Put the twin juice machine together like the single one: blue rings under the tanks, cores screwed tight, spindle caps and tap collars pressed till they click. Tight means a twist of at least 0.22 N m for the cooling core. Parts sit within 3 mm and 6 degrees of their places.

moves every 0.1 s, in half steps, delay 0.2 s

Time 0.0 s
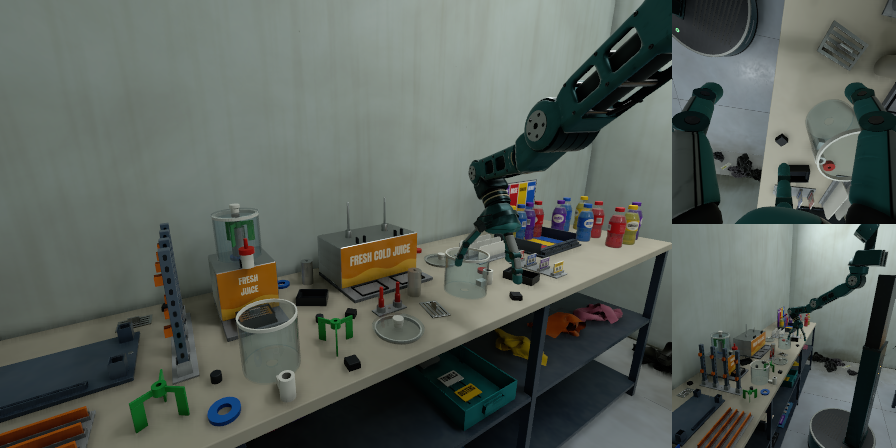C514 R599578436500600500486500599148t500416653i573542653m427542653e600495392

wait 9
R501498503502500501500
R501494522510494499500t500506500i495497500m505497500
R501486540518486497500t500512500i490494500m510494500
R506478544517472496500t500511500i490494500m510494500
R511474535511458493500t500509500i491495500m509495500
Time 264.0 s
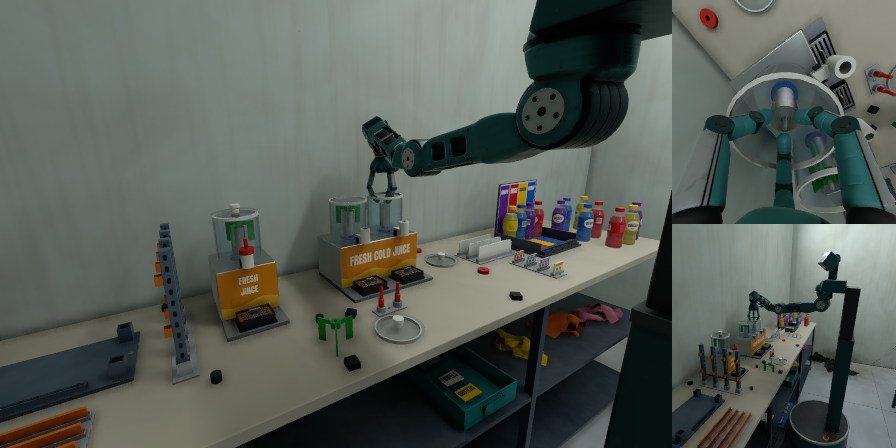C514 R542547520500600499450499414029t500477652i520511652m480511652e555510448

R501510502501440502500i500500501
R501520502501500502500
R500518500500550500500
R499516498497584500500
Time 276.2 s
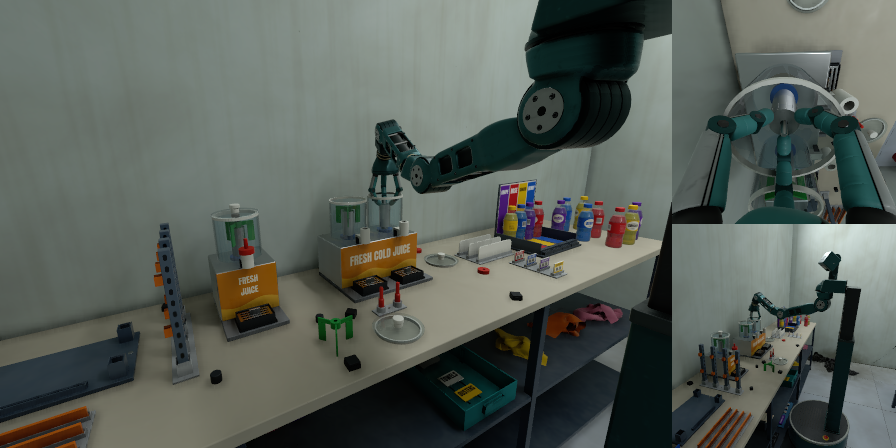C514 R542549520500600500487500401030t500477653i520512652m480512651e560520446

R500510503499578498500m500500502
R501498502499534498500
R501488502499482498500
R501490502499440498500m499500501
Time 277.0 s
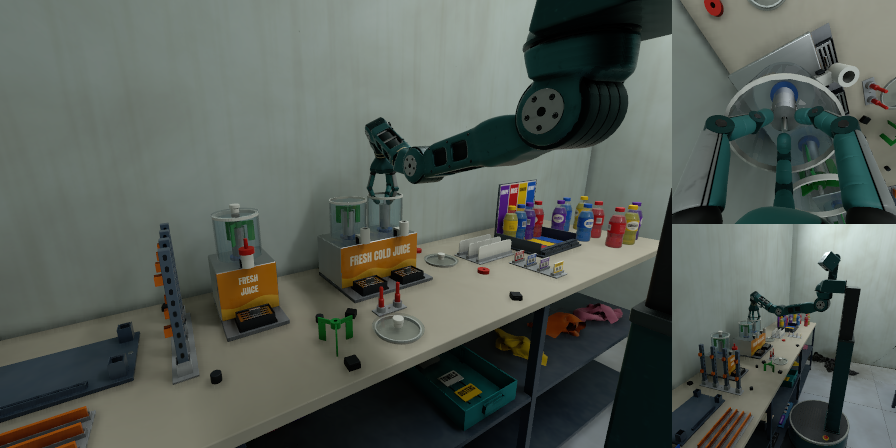C514 R542548520500600500463500407030t500477652i520512653m480512653e557515447

R501502502500480500500
hold
hold
hold
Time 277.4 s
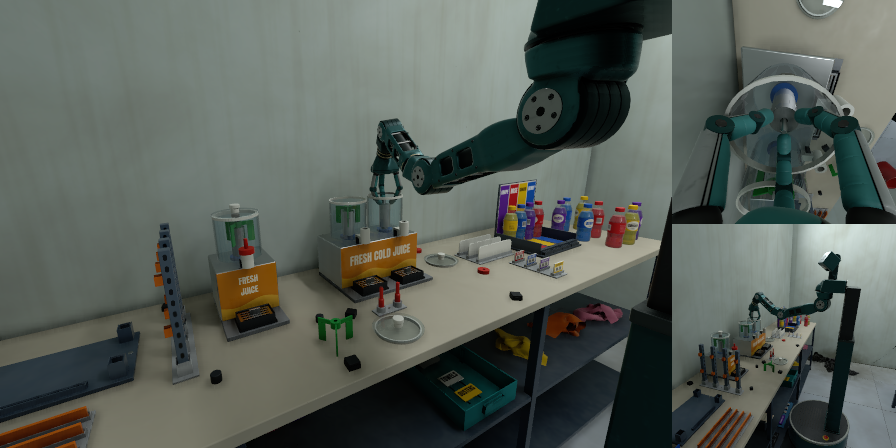C514 R542548520500600501508501400030t500477652i520512653m480512652e561521446

hold
R500510500500518500500
R498520501500540500500
R497516500500566500500
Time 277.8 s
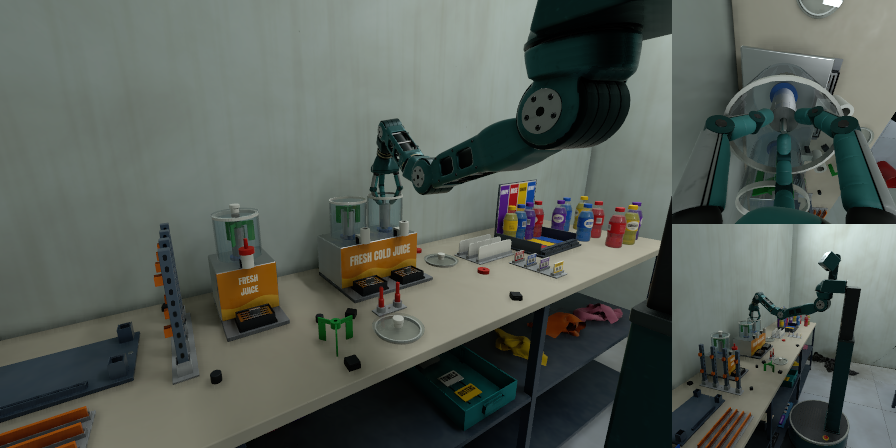C514 R542548520500600500508500400030t500477652i520512653m480512652e561521446

R500514500499588498500
R500514503499590498500m499501502
R500514503499584498500t500501500
R501506502499558498500
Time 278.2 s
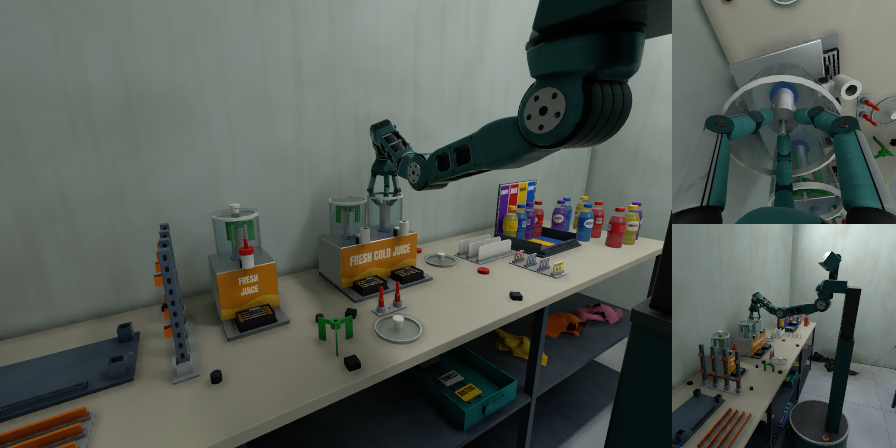C514 R542549520499600501462500407030t500476652i520512653m481511651e557517446

R501496502499510498500t500501501m497502503
R501490502499462498500
R500492500499426498500m499500500
R500496497499406498500
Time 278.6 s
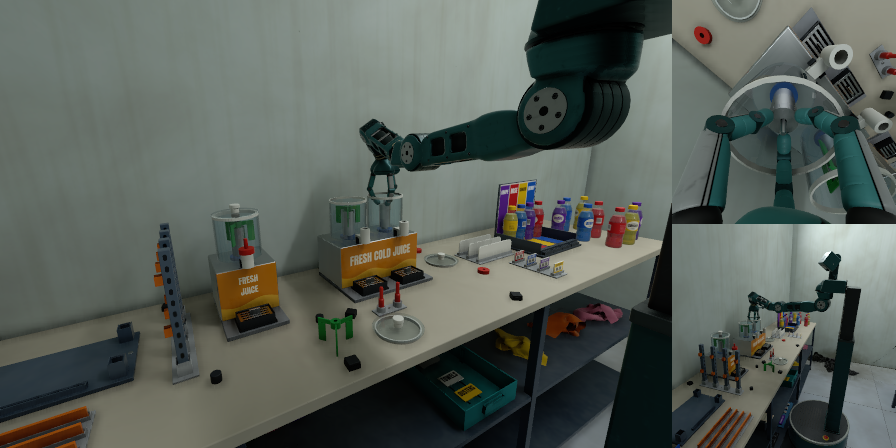C514 R542548520500600500431500428030t500477652i520512653m480512653e554507448

R502500499500400500500m501499499
R501506502501424502500t500499499
R502518503500482500500
R500522500500536500500
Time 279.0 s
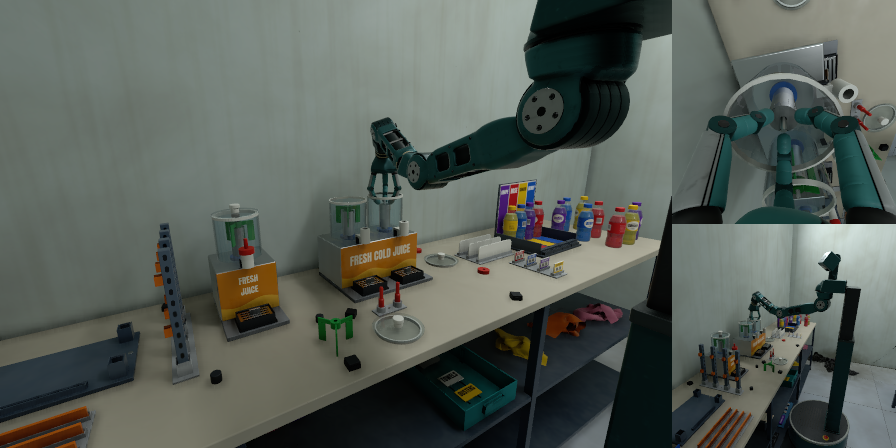C514 R542548520500600500488500401030t500477653i520512653m479512653e559519446

R499514498500576500500
R500514500499592498500
R500512503499590498500t500501500
R501512502499580498500t500502500
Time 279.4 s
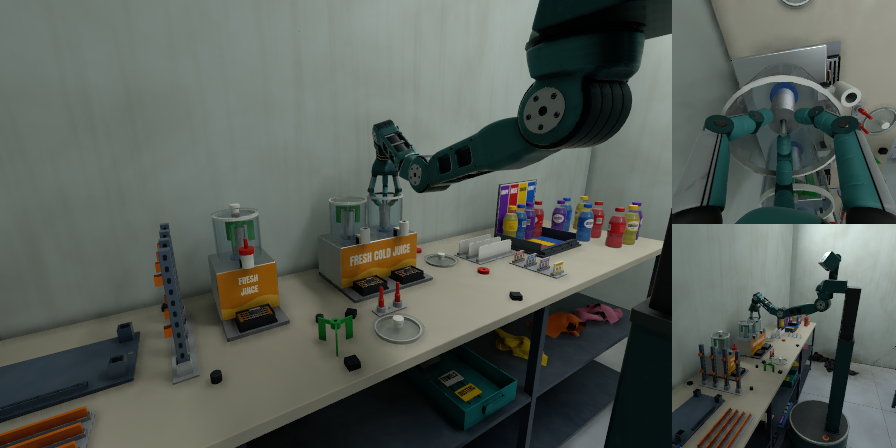C514 R542549520499600501473500404030t500475652i521512653m481511652e558518446

R503502500499542498500
R501490502499492498500
R501488502499446498500m499501501
R502492499500416497500
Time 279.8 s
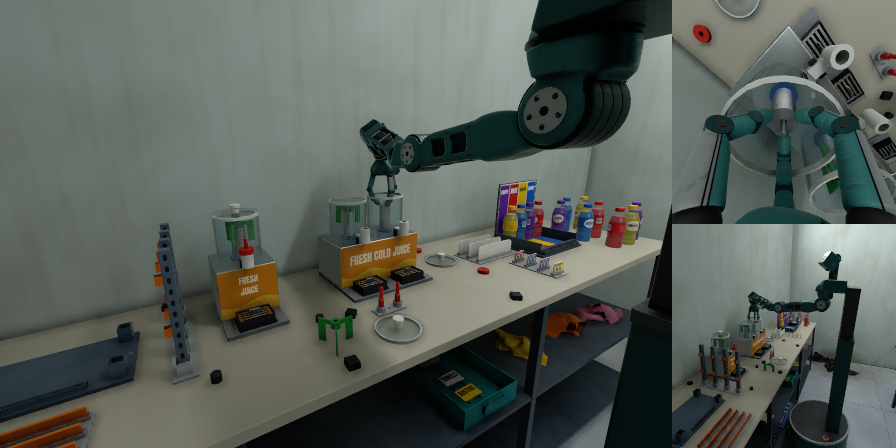C514 R542549520499600500429500429031t500476653i521512653m480511652e554507448

R503500498502402499500m500500499
R502502499500402500500t500499500m501500499
R501512502
R501520502500506500500
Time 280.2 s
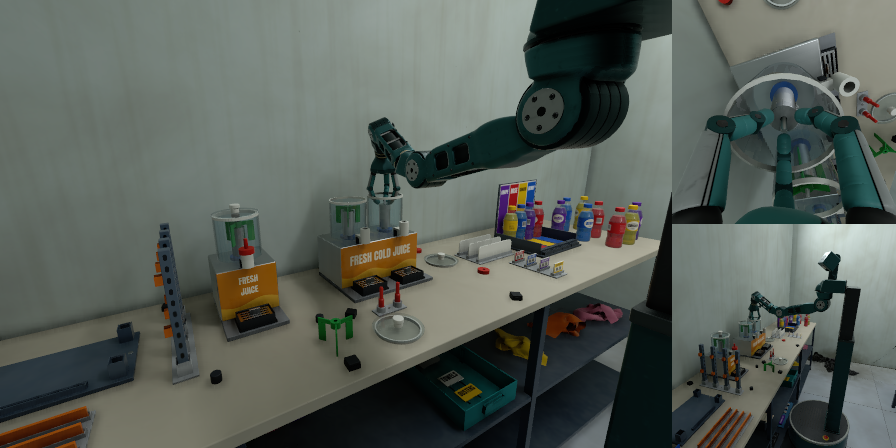C514 R542548520500600500477500403030t500477652i520512653m479512653e558518446

R500518500500554500500
R500514500499586498500m500500501
R500514503499592498500t500501500
R501514502499588498500m499501502
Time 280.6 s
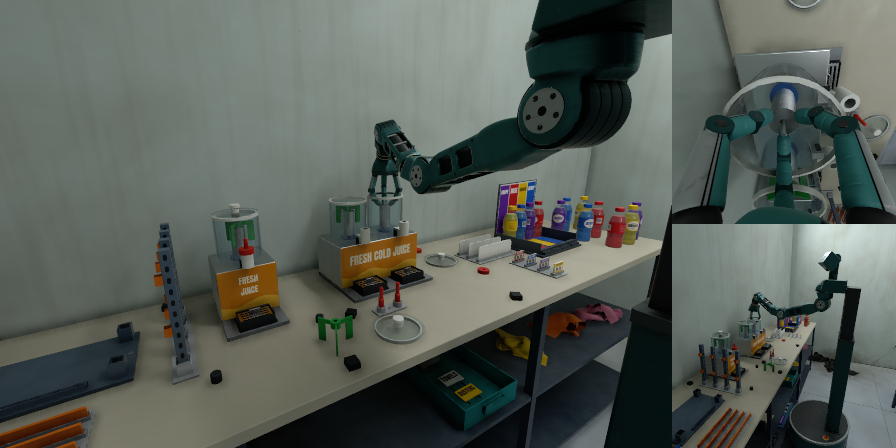C514 R542549520500600501483500401030t500476652i520512653m480511651e559520446

R503508500499568498500
R503498500499522498500m498501503
R501490502499474498500t500502500
R500490500499432498500t500501500
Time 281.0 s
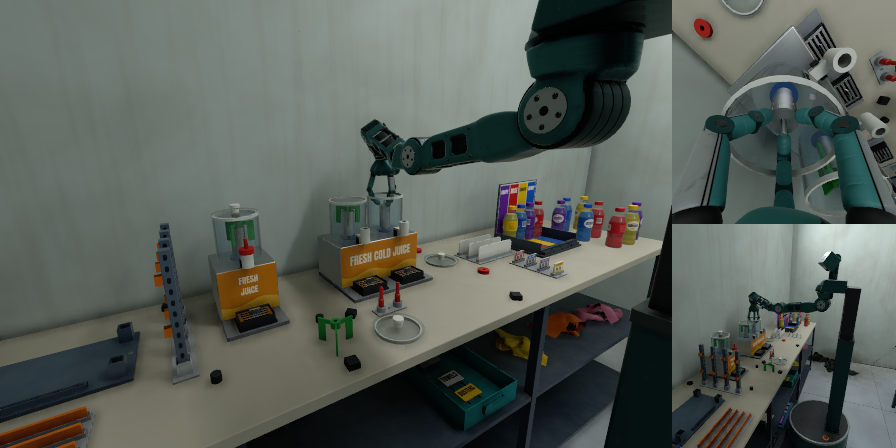C514 R542549520499600500430500428030t500476653i521512653m481511652e554507448

R502494499500408497500m500500499
R503500498502400499500t500499500
R502506499500416500500
R501516502500470500500
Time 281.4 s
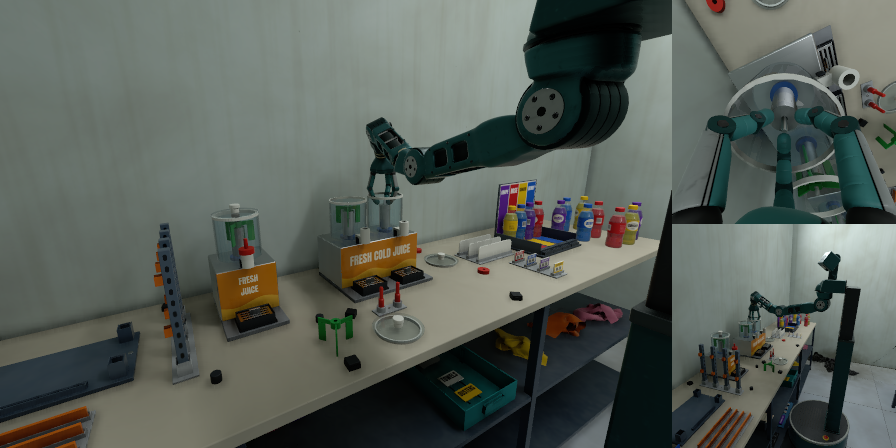C514 R542548520500600500466500406030t500477653i520512653m479512654e557516447

R500520503500526500500
R499516498500570500500
R500514500499592498500m500500501
R500514503499592498500
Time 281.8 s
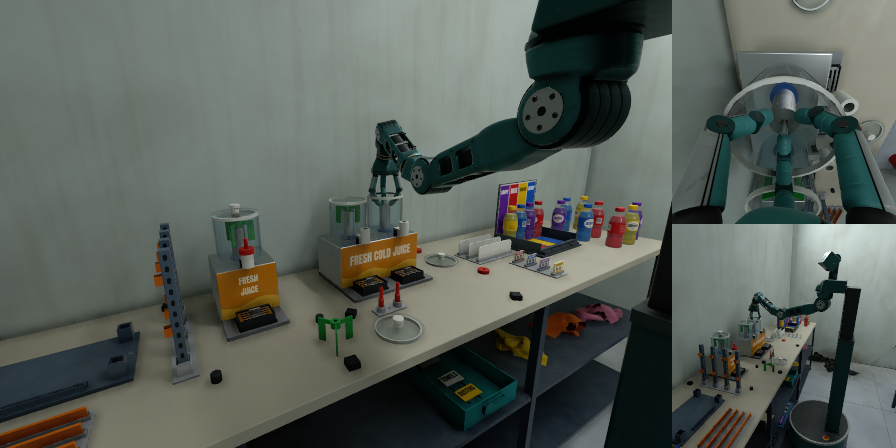C514 R542549520500600500492500400030t500476653i520512653m480512652e560520446

R501514502499584498500t500501500
R503504500499550498500t500502500m498501502
R501492502498502497500
R501490502499456498500
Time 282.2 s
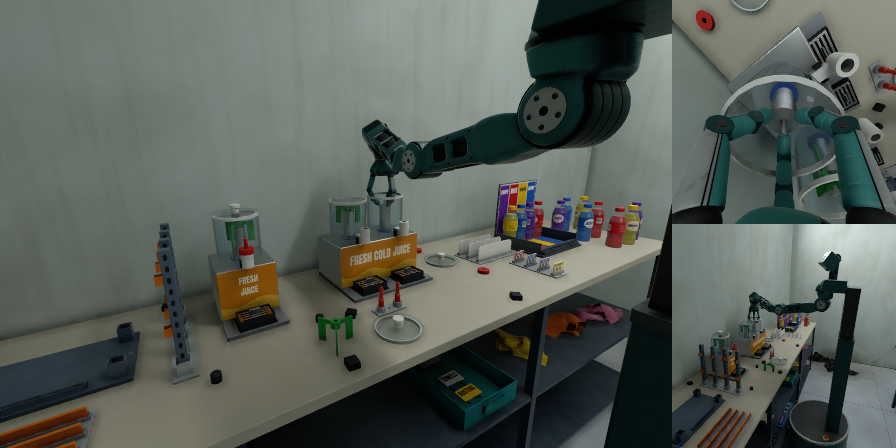C514 R542549520499600501434500425030t500476653i521512653m481511651e555509448

R500492500500420500500
R503498498500404500500t500499500
R503500498502400499500m501500499
R503502500502424499500
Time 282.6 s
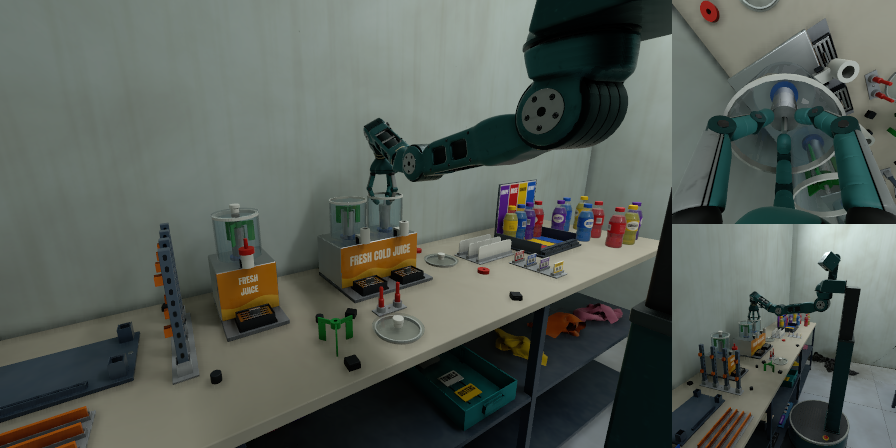C514 R542548520500600500456499410030t500478653i520512653m479512653e556514447

R501502502500466500500
hold
hold
hold
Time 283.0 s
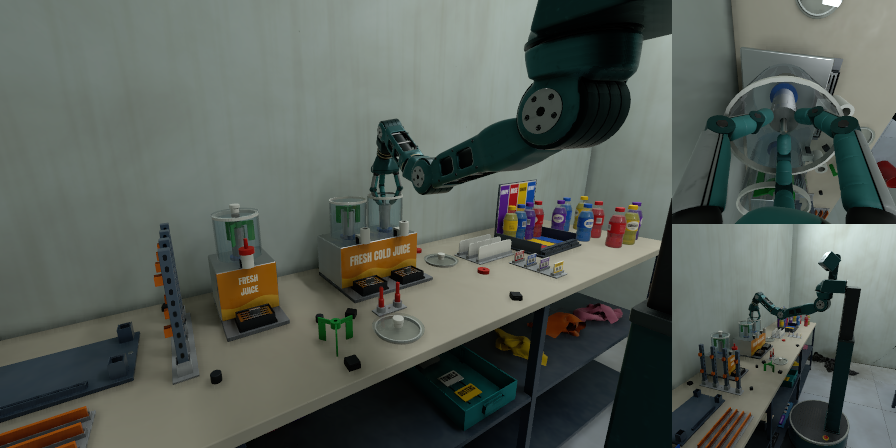C514 R542548520500600500507500400030t500476653i520512653m480512652e561521446

R500500500500500500500
R501502502500504500500
R500512500500518500500
R500520500500538500500
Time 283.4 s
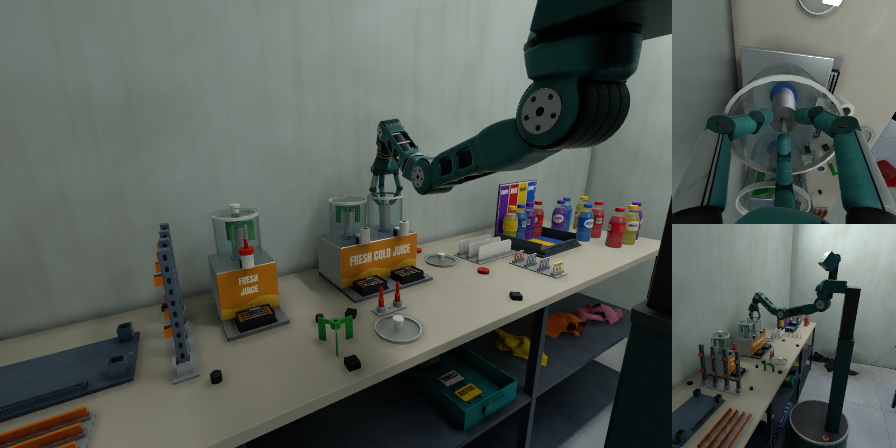C514 R542548520500600500507500400030t500476653i520512653m480512652e561521446

R500516500500568500500
R500516500499590498500
R500514503499590498500m499501502
R500514503498584497500
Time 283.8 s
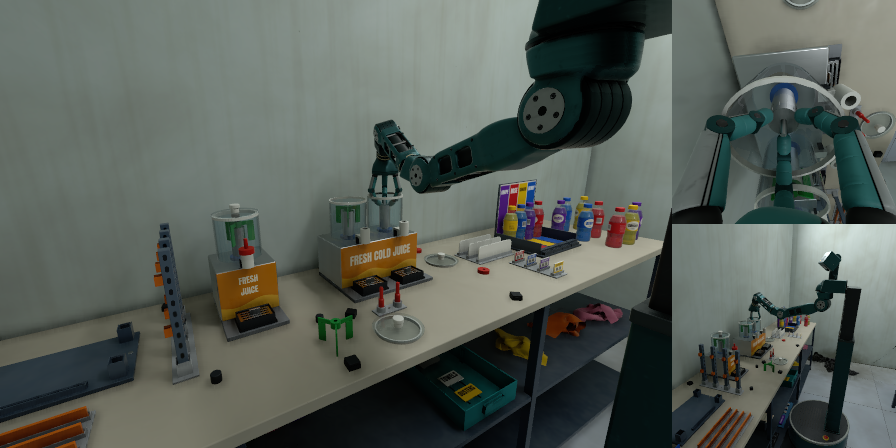C514 R542549520499600501478500402030t500476653i520512653m481511651e559519446

R501506502498554497500t500501500m498501503
R503496500499506498500t500502499m497502503
R501492502499458498500
R500492500499422498500t500501500
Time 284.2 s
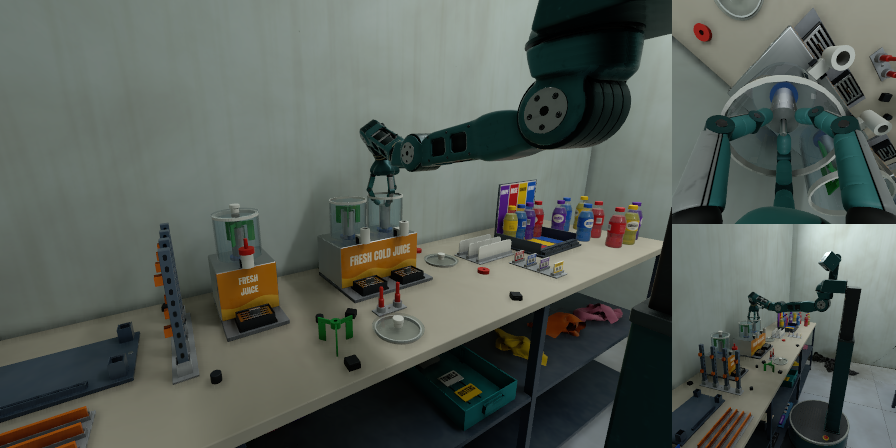C514 R542549520500600500429500429030t500476653i521512653m481511652e554506448

R500496497500404500500t500499500m500500499
R502502499500398500500m501499499
R501508502500430500500
R502518503501488502500
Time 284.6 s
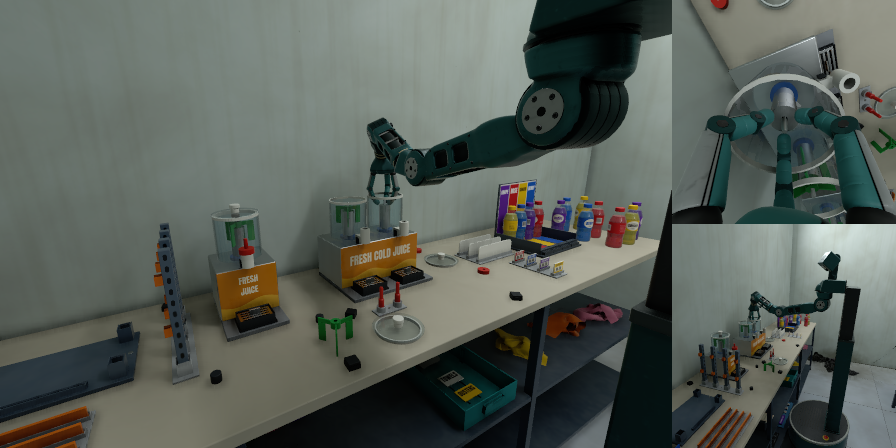C514 R542548520500600499471499404031t500477652i520512653m479512654e558517447

R500520500500540500500
R499516498499578498500
R500514500499594498500
R501512502499590498500
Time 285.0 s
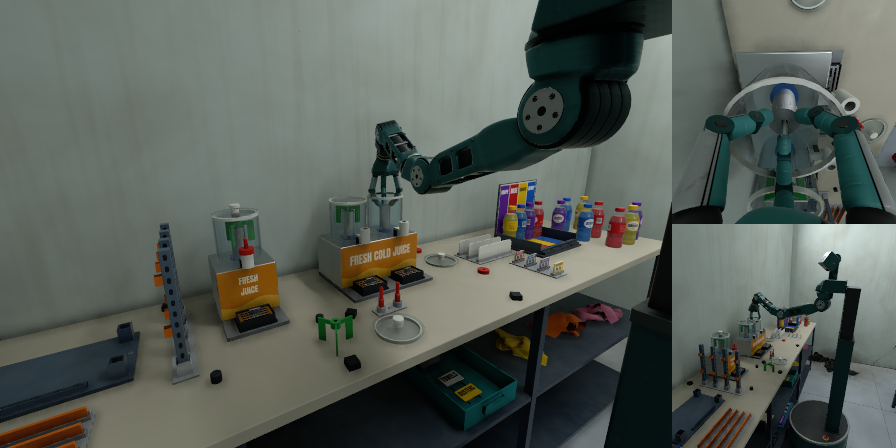C514 R542549520500600500488500401030t500476652i520512653m480512652e560520446

R501510502499578498500
R502500499500536497500t500501501
R502488499500486497500
R500488500499444498500i498499499
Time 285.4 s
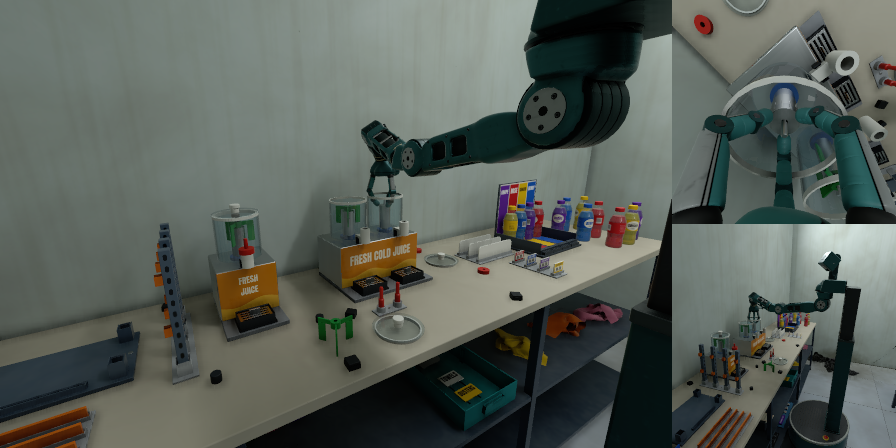C514 R542550520499600500431500427032t500476652i521512653m479512653e554507448

R500492500500414500500i499500500
R502500499500402500500
R504504499500406500500
R503512500500452500500
